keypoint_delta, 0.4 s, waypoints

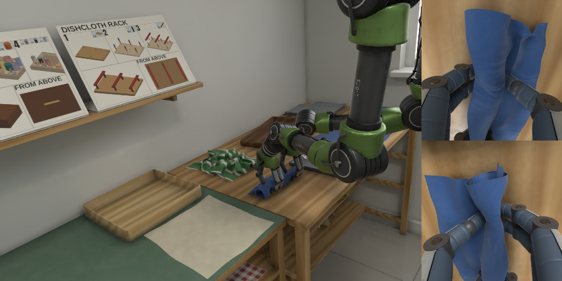R 244 615 1170, 0 100 0, 70 0 -72, 14, tips 0 -16 146, 12 15 148, -12 16 147. L 147 616 1091, 0 100 0, -69 0 72, 20, tips 0 19 146, 12 -17 147, -12 -20 148. Base. Camera 635, -4 35 94, 99 12 0

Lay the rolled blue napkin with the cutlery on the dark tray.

R500501500510500490490500510t500503499i500495499m500491500 L500500500510500490490500511t500491497i500507498m500508498 B500500500
